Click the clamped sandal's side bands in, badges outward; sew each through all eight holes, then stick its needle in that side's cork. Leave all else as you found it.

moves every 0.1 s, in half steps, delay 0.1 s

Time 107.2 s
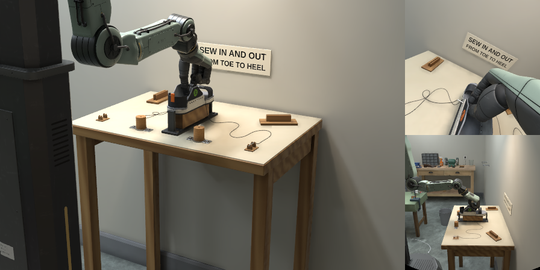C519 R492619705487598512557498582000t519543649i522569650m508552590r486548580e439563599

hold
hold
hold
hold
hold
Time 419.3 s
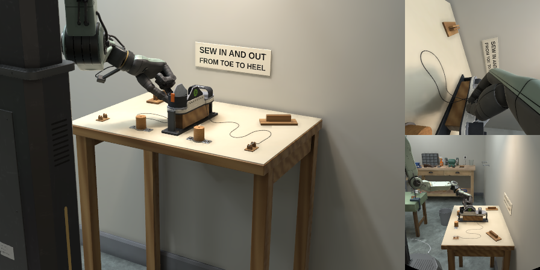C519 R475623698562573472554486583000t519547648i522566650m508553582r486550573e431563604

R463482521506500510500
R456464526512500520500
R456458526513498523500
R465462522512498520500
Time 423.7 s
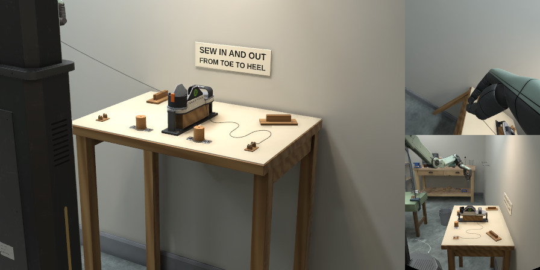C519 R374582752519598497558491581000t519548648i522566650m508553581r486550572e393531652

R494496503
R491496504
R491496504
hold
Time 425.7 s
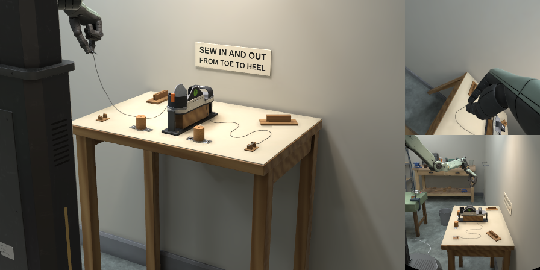C519 R405593747521595475558509581000t519548648i522566650m508553581r486550572e408537654

R533512493
R510502499
hold
hold
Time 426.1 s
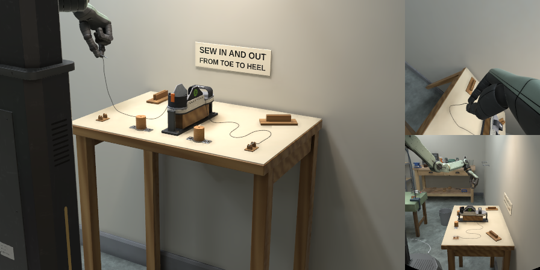C519 R414597746522593470558513581000t519548648i522566650m508553581r486550572e412538654

hold
hold
R522512485492498498500
R544526465484496496500
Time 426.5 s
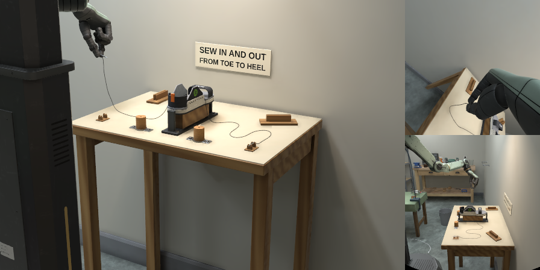C519 R414597745522593469558513581000t519548648i522566650m508553581r486550572e412538654

R558536452480496496500
R566540447475498495500
R569542445473496494500
R569542442473496494500
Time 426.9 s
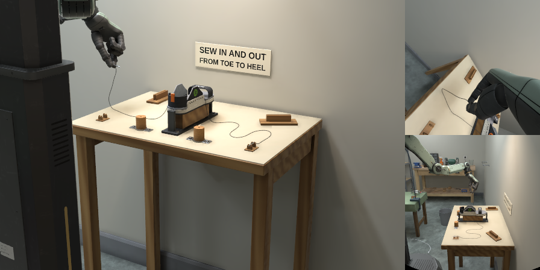C519 R428604734527585455556524579000t519548648i522566650m508553581r486550572e417541651

R568540444476496494500
R568540444476496494500
R568540444476496494500
R565540444476496494500
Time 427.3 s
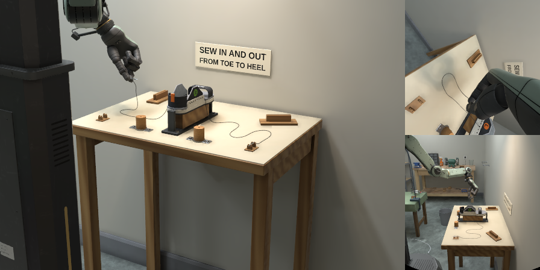C519 R441612723531576442555535576000t519548648i522566650m508553581r486550572e423545647

R561536447480496496500
R559530450484498496500m500500501r500500501
R556526453489498496500
R553522458494498499500
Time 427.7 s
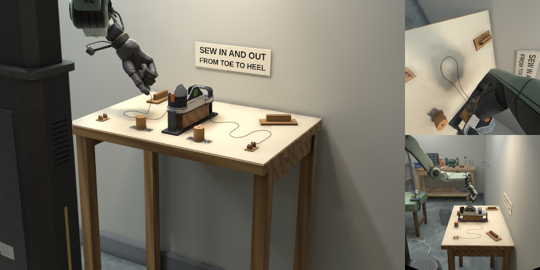C519 R457620709536564432555545570000t519548648i522566650m508553582r486550572e428548643

R549518461
R544512465
R536508472
R526504482498500499500
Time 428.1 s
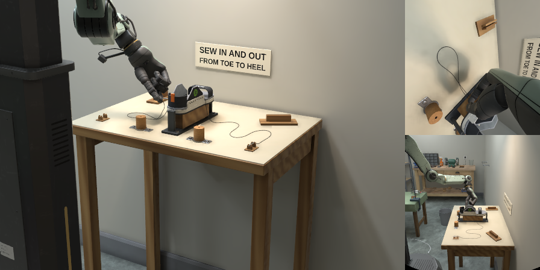C519 R468624701536563431554546570000t519548648i522566650m508553582r486550573e432552636

R513500493
hold
hold
hold
hold
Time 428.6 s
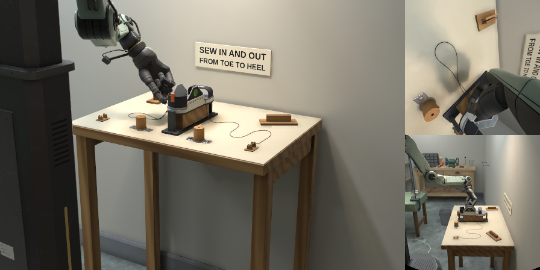C519 R470624700536562430555547570000t519548648i522566650m508553582r486550573e434553634

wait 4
R504498497499500497500
R506498494499502497500
hold
hold
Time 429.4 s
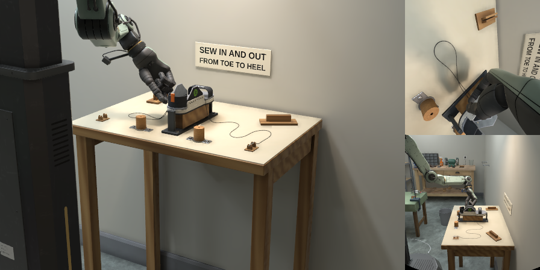C519 R471624699537561430556546569000t519548648i522566650m508553582r486550573e433553634

hold
hold
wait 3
R502500501497502496500
R502500501497502494500
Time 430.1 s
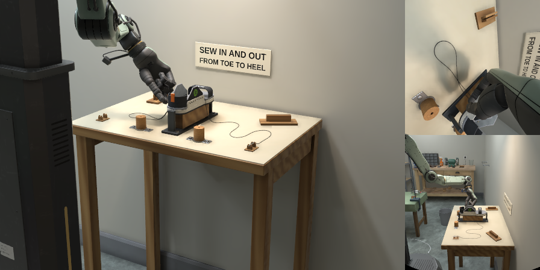C519 R471624699536561430556546569000t519548648i522566650m508553582r486550573e434553634

hold
R503498499
R504498497
R505500496
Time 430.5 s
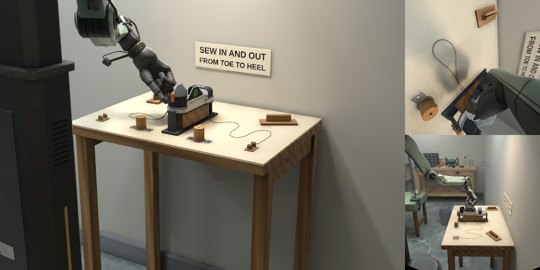C519 R472623699537559429558545568000t519548648i522566650m508553582r486550573e433553635

hold
hold
hold
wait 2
R500498500500502500500
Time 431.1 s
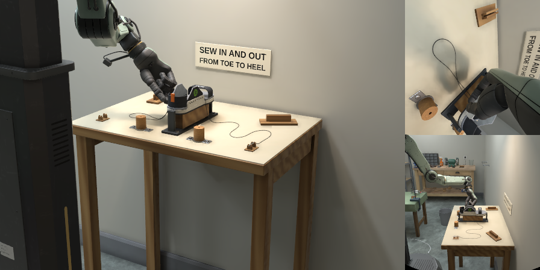C519 R472624699537559429558545568000t519548648i522566650m508553582r486550573e433553635

hold
hold
hold
R502500496509496496500
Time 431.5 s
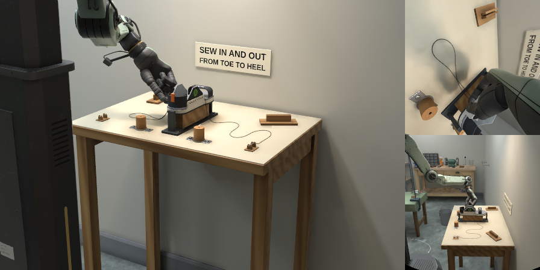C519 R472623699537559428558545567000t519548648i522566650m508553582r486550573e434553635

R505498491516494493500
R504498489517494489500
R504498493518496487500
R501502494518496487500
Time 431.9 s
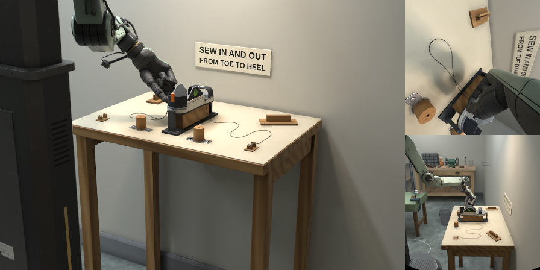C519 R473623697543564437558534574000t519548648i522566650m508553582r486550573e433556627

R501502494517496486500
R503500495515496485500
R502500496515496485500
R501500494515496485500
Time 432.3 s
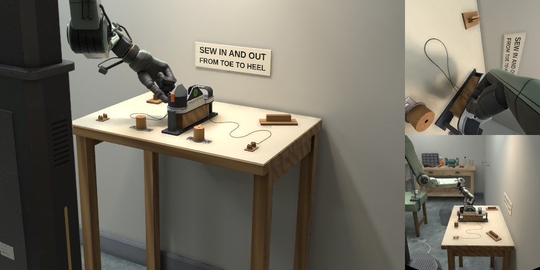C519 R474623697550567446559520579000t519548648i522566650m508553582r486550573e431560618

R501500494517496486500
R501502494517496486500
R502502496515496485500
R502502496509498487500
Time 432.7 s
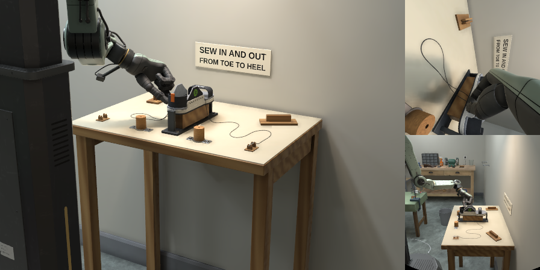C519 R475623696560568457557501582000t519548648i522566650m508553582r486550573e430562611

R505502496502498488500
hold
R501500498499500497500
hold
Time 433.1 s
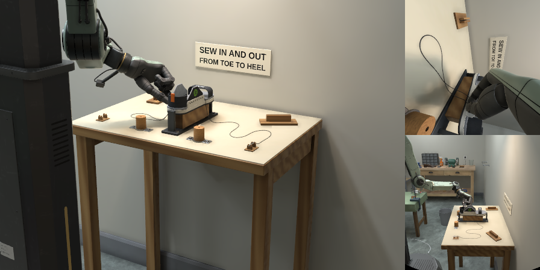C519 R476624696565564460556495583000t519548648i522566650m508553582r486550573e430562609

R500500500
hold
hold
hold
